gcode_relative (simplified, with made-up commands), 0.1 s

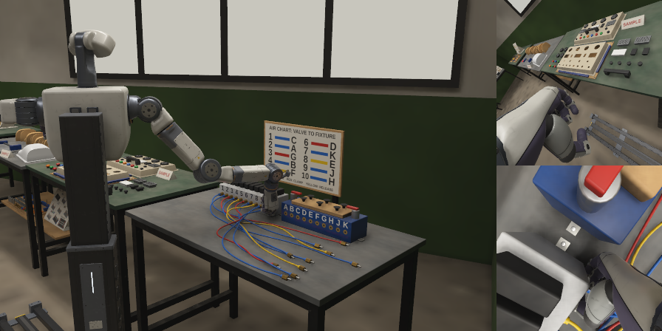R 260 -722 34, 69 37 -62, -50 -36 -78, 0, tips 15 37 103, 18 59 109, 7 45 63, -11 43 56, -22 42 51. L 501 256 316, 0 0 -100, -100 0 0, 15, tips 17 -25 106, 17 -68 107, 6 -44 74, -10 -40 66, -21 -39 60. Base. Camera -1789 -329 728, 96 -15 -22, -15 -99 0

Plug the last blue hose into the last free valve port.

T1 G91 G1 X-2.0 Y2.5 Z0.5 A-0.4 B-0.1 C0.3 S0.0
T2 G91 G1 X0.0 Y0.0 Z0.0 A0.0 B0.0 C0.0 S16.1
